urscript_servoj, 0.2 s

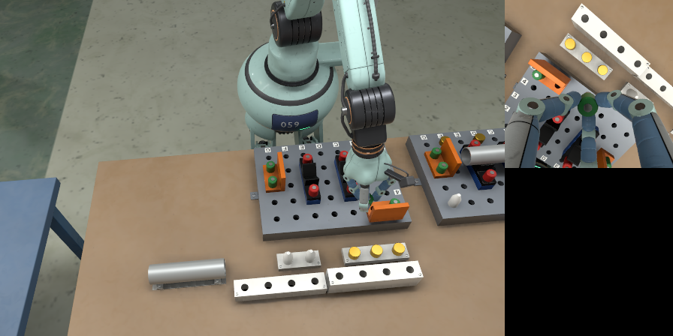R joints -6 15 108 9 39 82, 481 79 199, 17 13 -98, 13 -99 -11, 20, tips 0 -19 146, 15 9 145, -15 8 146. Torso joints 282. Base. Camera 921 -195 961, -59 4 -81, 10 99 -3
servoj([-0.1018, 0.2585, 1.8894, 0.1638, 0.6849, 1.4328])
rq_move(219)
set_thumb([0.000, -0.019, 0.146])
set_index([0.015, 0.009, 0.145])
set_middle([-0.015, 0.008, 0.146])
set_torso([0.282])
set_base([0.000, 0.000, 0.0000])

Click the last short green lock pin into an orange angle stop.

servoj([-0.1784, 0.2219, 1.9718, 0.0894, 0.6157, 1.6972])
rq_move(246)
set_thumb([0.000, -0.007, 0.140])
set_index([-0.002, -0.001, 0.136])
set_middle([0.004, -0.001, 0.135])
